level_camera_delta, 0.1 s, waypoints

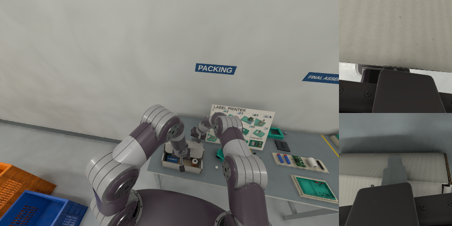R 168 789 505, -29 95 6, 94 30 -17, 0. L 79 738 344, 14 98 17, 98 -11 -19, 0. Base. Camera 865, 0 71 71, 100 0 0

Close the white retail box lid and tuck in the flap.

R500500499500500500500 L496504485500500500500 B500501500
